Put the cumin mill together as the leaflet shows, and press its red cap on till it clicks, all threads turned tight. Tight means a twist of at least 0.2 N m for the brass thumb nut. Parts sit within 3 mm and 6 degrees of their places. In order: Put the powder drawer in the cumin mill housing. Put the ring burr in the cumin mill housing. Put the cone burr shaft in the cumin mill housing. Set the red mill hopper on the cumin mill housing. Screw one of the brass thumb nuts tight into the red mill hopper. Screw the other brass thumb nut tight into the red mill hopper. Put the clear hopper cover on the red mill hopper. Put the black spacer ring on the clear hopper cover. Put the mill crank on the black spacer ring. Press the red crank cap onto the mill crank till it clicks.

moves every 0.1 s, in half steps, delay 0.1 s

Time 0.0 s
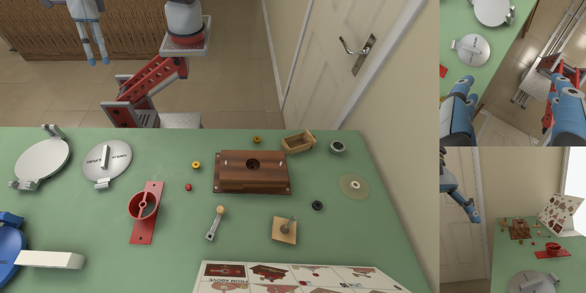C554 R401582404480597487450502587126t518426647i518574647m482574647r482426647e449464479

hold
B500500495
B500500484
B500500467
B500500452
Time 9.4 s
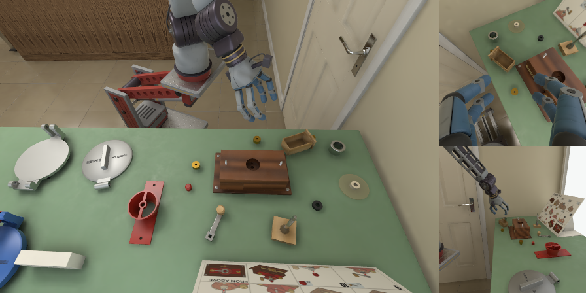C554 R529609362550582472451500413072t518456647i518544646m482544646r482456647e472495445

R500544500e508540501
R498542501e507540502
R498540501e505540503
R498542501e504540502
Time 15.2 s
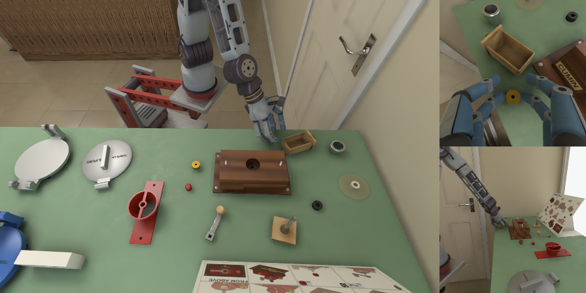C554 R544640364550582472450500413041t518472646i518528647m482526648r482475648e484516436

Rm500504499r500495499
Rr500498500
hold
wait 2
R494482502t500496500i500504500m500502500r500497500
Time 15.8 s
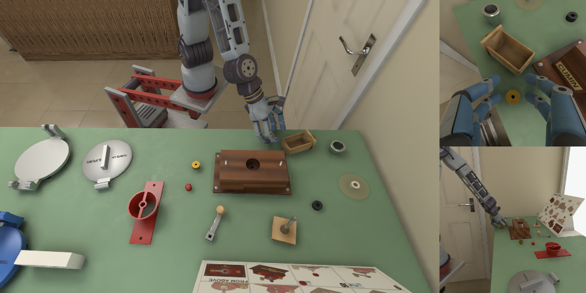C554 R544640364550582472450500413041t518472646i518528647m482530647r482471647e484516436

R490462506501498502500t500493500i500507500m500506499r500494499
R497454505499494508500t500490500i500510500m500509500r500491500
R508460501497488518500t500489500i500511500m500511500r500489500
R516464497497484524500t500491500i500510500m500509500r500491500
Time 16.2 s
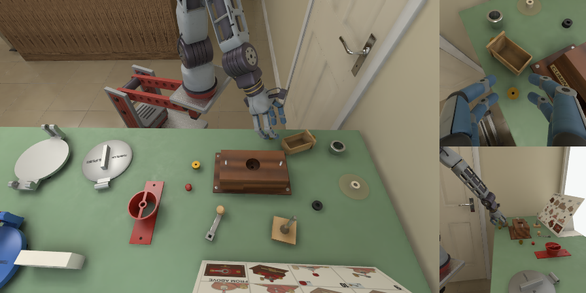C554 R543632365546585473455496411060t518461646i518538647m482538647r482462647e481514442

R519470494496480530500i500506500
R522478492496478532500
R526480491497476534500
R535478488501468541500r500499500
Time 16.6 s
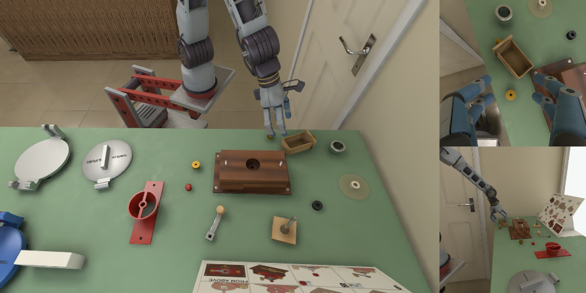C554 R548627364530593477471486405071t518456646i518543647m482543647r482457647e484515442

R549476484502458554500
R560478478505450561500
R563482478512448563500
R561488479516452555500
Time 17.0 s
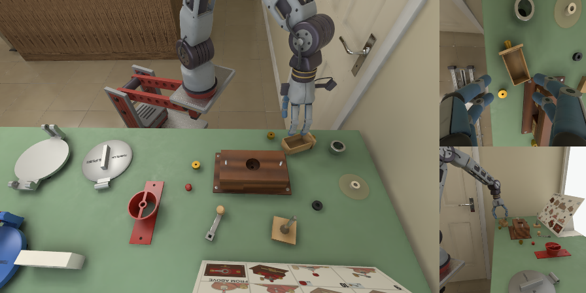C554 R558622360496599486512487402071t518456646i518543647m482543647r482456647e500522431

R558494482515460545500
R542504488512474529500
R523518493506488513500
R506518498
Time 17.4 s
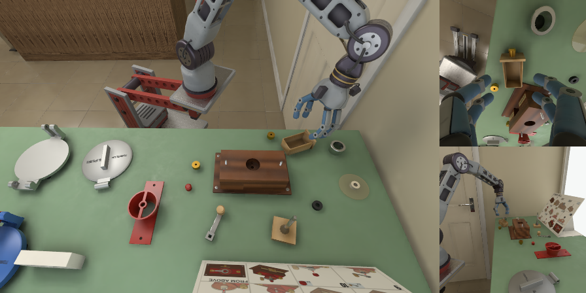C554 R567623357475597491533500406071t518456646i518543647m482543647r482456647e515531422

R502514499
R500506500500500500500
R500504500
R500502500
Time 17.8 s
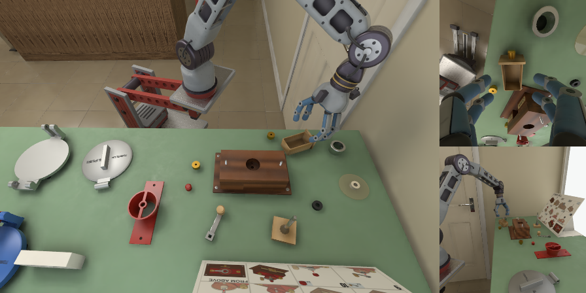C554 R567625357475596491533500406071t518456646i518543647m482543647r482456647e516532421

hold
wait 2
R498524501t500501500m500499500r500501500
R497548500t500506500i500492500m500492500r500508500
R494564500t500502500i500499500m500499500r500501500
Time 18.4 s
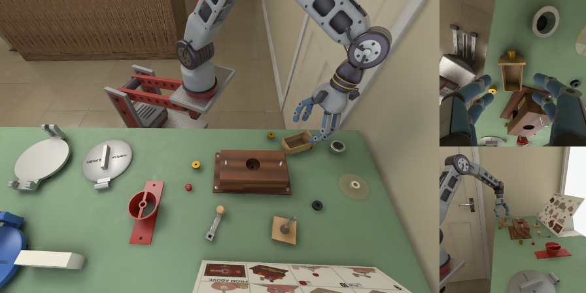C554 R567628357475597491533500406071t518457646i518543647m482543647r482457647e516533420

R493562498t500504500i500495500m500495500r500505500
R494552500t500499500i500501500m500502500r500499500
R496536498r500499500
R497518500m500502500
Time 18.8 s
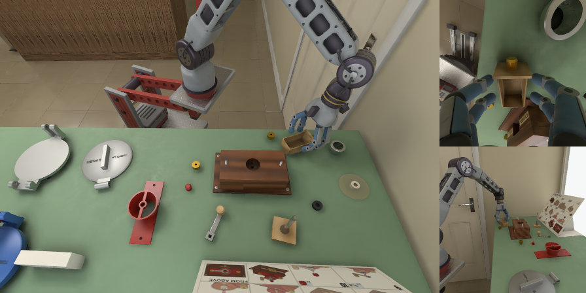C554 R566640357475596491533500406064t518460646i518539647m482540647r482461647e519535418

hold
hold
hold
R500500500500502500500t500502500i500498500m500498500r500502500
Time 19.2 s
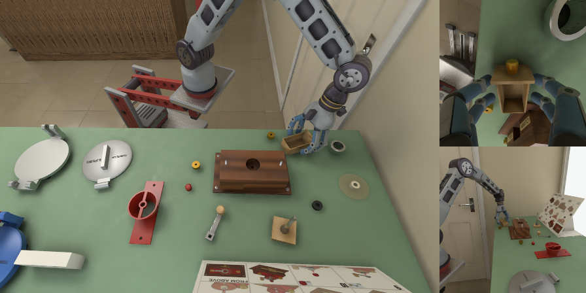C554 R565641357475597491533500406065t518459646i518540647m482541647r482459647e519535418

Rt500505500i500495500m500495500r500505500
Rt500509500i500491500m500491500r500509500
Rt500510500i500489500m500489500r500511500
Ri500498500m500493500r500507500
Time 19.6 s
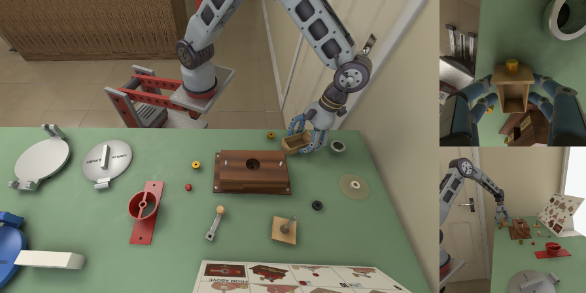C554 R565641357475597492532500405049t518467647i518533647m482533647r482467647e519535418

Rt500507499i500489498m500489498r500511498
Rt500517495i500473491m500474492r500525492
Rt500527490i500459483m500461483r500538484
Rt500528489i500460482m500460482r500540482
Rm500461483r500539483
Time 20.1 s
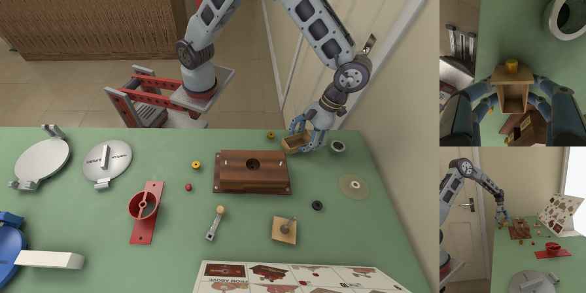C554 R565641357475597492532500405044t518470646i518530646m482530646r482470646e519535418

Ri500461483
R500498500
R500490500
R500482500500498500500
R500476500
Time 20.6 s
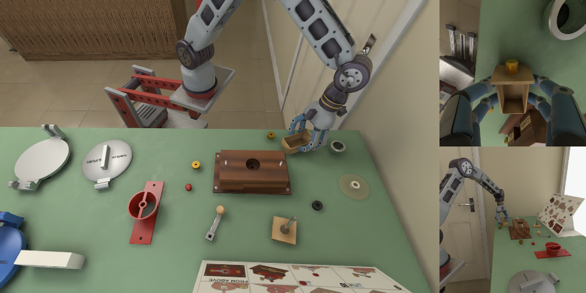C554 R565640357475597492532500405043t518470646i518530646m482530646r482470646e518535418

R500476500
R500484500
hold
hold
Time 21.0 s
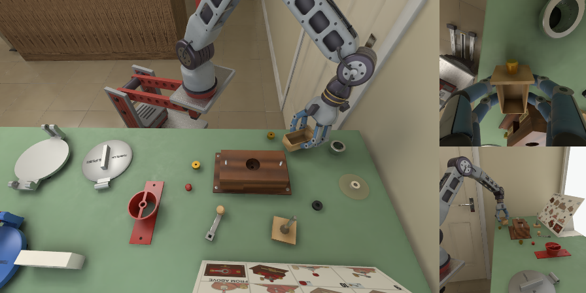C554 R565636357475597491533500406043t518470646i518530646m482530646r482470646e517534419

R477488507502490499500
R452476512503474497500
R425468514505448496500
R405474513505426496500
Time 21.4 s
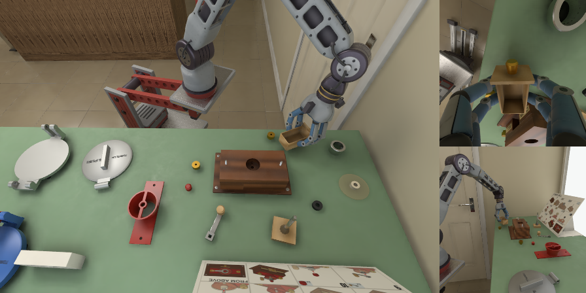C554 R559633358478597490545501411043t518471646i518530646m482530646r482470646e509527424

R390476510503414497500
R389484509502412499500
R392496506498416501500
R401508501496426501500
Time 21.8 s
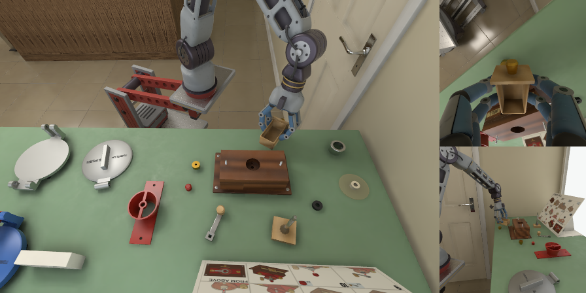C554 R536629360490598480589500454043t518471646i518530646m482530646r482470646e490517436

R432520498497452503500
R463524497498478501500
R485520497
R493510498
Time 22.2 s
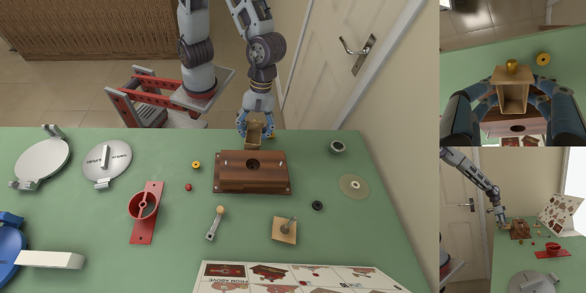C554 R524633360496597476598500482043t518471646i518530646m482530646r482470646e485516438

hold
hold
R498500501
hold
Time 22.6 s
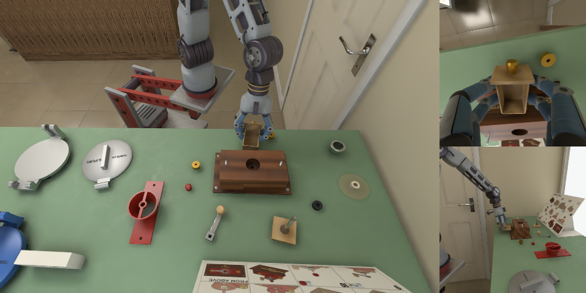C554 R523634359496597476598500482043t518471646i518530646m482530646r482470646e485516438

hold
hold
R499514490
R500526482
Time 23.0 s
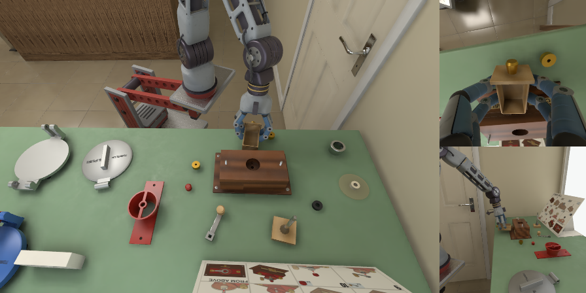C554 R523635359495597476598500482043t518471646i518530646m482530646r482470646e486516437

R500526479
R500518482498500501500
R505510485
R511504488
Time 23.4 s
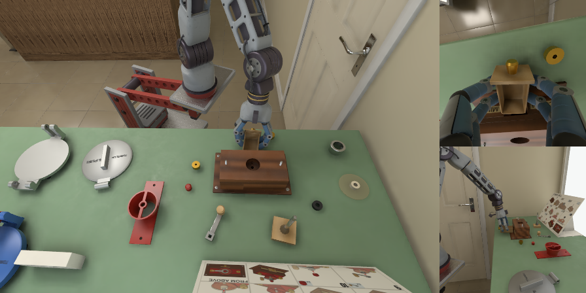C554 R524639355495597476598501482043t518471646i518530646m482530646r482470646e488518432

R508500491500494500500
R498500491500486500500
R492498488499482498500
R490500485500482500500
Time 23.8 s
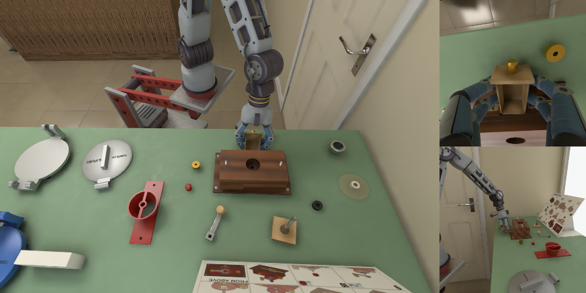C554 R523639353497597475599500489043t519470646i518530646m482529646r482470646e488518431

R490500479500488500500
R492500475500492500500
R494500484
R498500494
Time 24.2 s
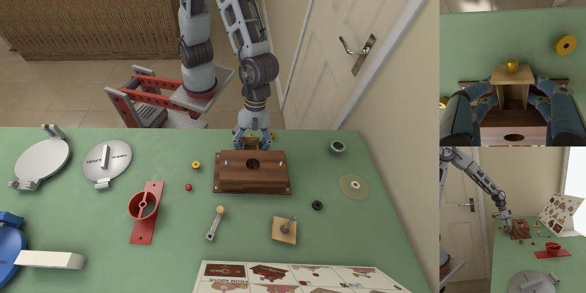C554 R522639349498597475600500495043t519471646i518530646m482530646r482470646e487519429

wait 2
Rt500514496i500479494m500479494r500521494
Rt500499500i500499500m500499500r500501500
Ri500501500m500501500r500499500
hold
Rt500500499
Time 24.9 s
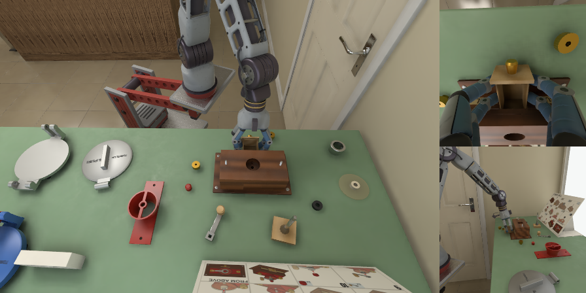C554 R522639349498597475600500496049t519468646i518532646m482532646r482468646e487519429

Rt500499500i500501500m500501500r500499500
Rt500496500i500504500m500504500r500496500
Rt500491500i500509500m500509500r500491500
Rt500491500i500510500m500510500r500490500
Ri500507500m500507500r500493500
hold
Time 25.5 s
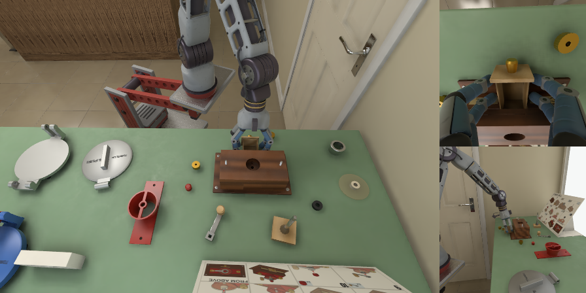C554 R522639349498597475600500495066t519459646i518541647m482541646r482459646e487519429

Ri500501500
R500488503
R501468507
R501456510
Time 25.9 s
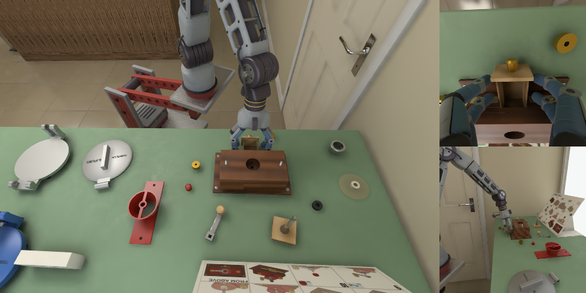C554 R522636349498597475600500495069t519458646i518542647m482542646r482458646e486518431

R501458510497500500500
R499470508
R500484506
hold
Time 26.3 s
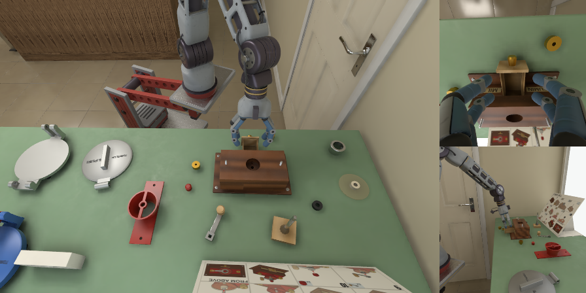C554 R522630351499596474600500495069t519458646i518542647m482542646r482458646e484516436

hold
hold
R501504520t500504500i500496500m500496500r500504500
R502510543t500507500i500493500m500493500r500507500
R504512557t500510500i500490500m500490500r500510500
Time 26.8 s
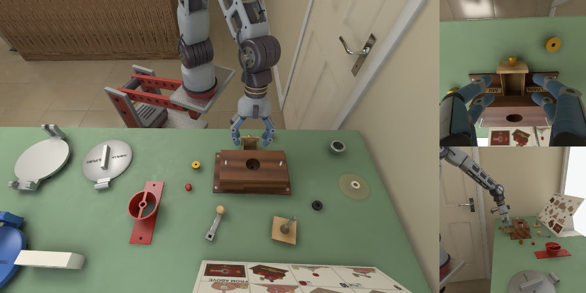C554 R522630354499597474600500496065t519460646i518541647m482541646r482459646e483515439

R503514558t500511500i500489500m500489500r500511500
R501522547t500511500i500488500m500488500r500512500
R499530530t500510500i500489500m500489500r500511500
R501528507t500506499i500490498m500490498r500510498
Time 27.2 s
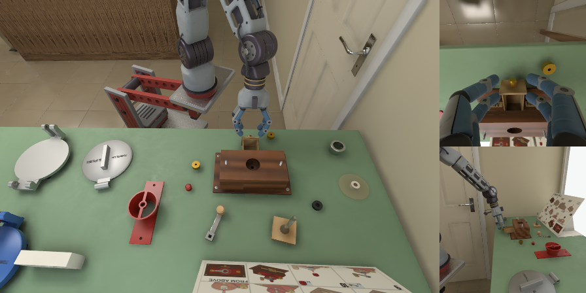C554 R522634365498596474600500495038t519473646i518528647m482528646r482472646e483515443

R500520487t500507498i500489497m500490497r500510497
R499512472t500507498i500489497m500490497r500510497
R499504462t500499502i500502502m500502502r500498502
R498500452t500504500i500493499m500493499r500507499
